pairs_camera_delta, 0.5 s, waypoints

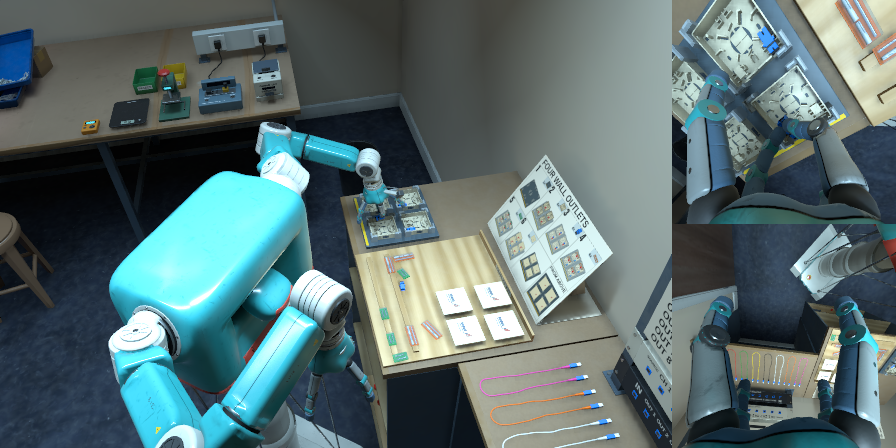R -8 263 967, 6 72 69, 47 -63 62, 126, tips 0 -73 123, 72 0 123, 0 72 123, -72 0 123. L 147 -35 1856, 24 69 69, 26 64 -73, 0, tips 0 7 122, 76 0 122, 0 -6 122, -76 0 121. Base. Camera 2170, -7 -72 -69

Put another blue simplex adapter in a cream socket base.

R: position x=+0 y=+0 z=+0 rotation rx=+0.0 ry=+0.0 rz=+0.0 | L: position x=-25 y=-40 z=+72 rotation rx=+0.3 ry=+1.6 rz=-3.4 grip=-1 thumb thumb_x=+0 thumb_y=-9 thumb_z=-5 index index_x=+0 index_y=+0 index_z=+0 middle middle_x=+0 middle_y=+14 middle_z=-9 ring ring_x=-1 ring_y=+0 ring_z=+0 | base forward=+0 left=+0 turn_left=+0.0
